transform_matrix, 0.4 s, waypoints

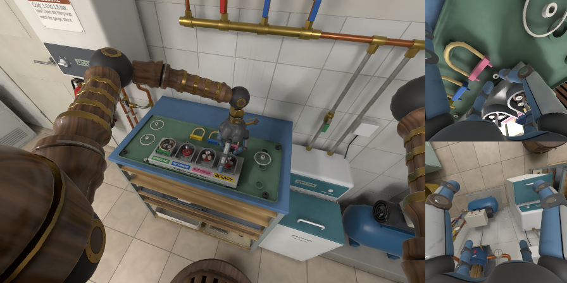R 516 -706 259, 0 0 -100, 84 54 0, 195, tips 0 -110 179, 109 0 179, 0 109 179, -109 0 179. L 644 110 37, -10 0 -99, -7 -100 0, 25, tips 0 22 179, 146 0 157, 0 -22 179, -143 0 160. Base. Camera 113 24 706, 63 21 -75, 32 -95 0
right matrix: -0.542 0.841 -0.002 0.516 0.841 0.542 0.001 -0.706 0.002 -0.002 -1.000 0.259; gripper: 0.195; thumb: 0.000 -0.110 0.179; index: 0.109 0.000 0.179; middle: 0.000 0.109 0.179; ring: -0.109 0.000 0.179
left matrix: 0.992 -0.075 -0.103 0.644 -0.075 -0.997 0.004 0.110 -0.103 0.003 -0.995 0.037; gripper: 0.025; thumb: 0.000 0.022 0.179; index: 0.146 0.000 0.157; middle: 0.000 -0.022 0.179; ring: -0.143 0.000 0.160
base: 0.000 0.000 0.000

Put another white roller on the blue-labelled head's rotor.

right matrix: -0.542 0.841 -0.002 0.517 0.841 0.542 -0.001 -0.706 0.001 -0.002 -1.000 0.259
left matrix: 0.991 -0.079 -0.107 0.644 -0.079 -0.997 0.008 0.110 -0.108 0.000 -0.994 0.023; middle: 0.000 -0.022 0.178; ring: -0.147 0.000 0.156
base: 0.000 0.001 0.000
